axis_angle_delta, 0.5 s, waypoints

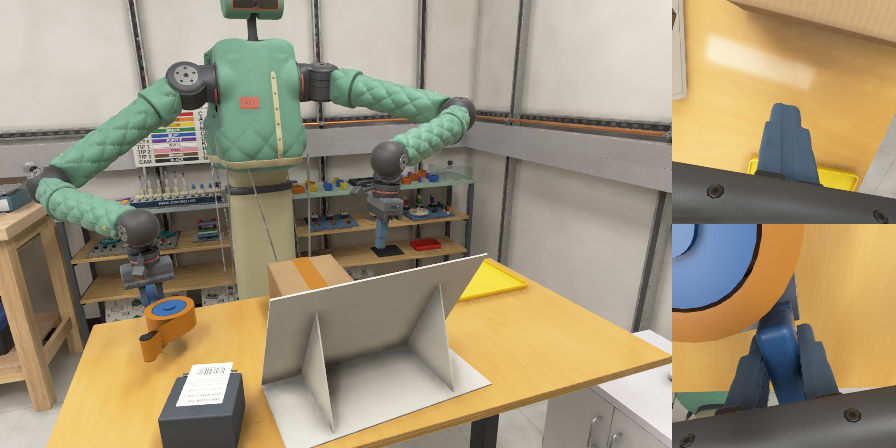R 694 -385 74, -2 1 -100, 18 -98 -2, 22. L 802 169 200, 0 -10 -99, -100 0 0, 0. Base. Camera 1733 -238 570, -91 29 -30, 31 95 -3

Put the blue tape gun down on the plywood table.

right position: 7.0 -2.6 -5.2; rotation: -0.03 -0.06 1.00 25.3; gripper: 0.0
left position: 0.0 0.0 0.0; gripper: 0.0
base: 0.0 0.0 0.0
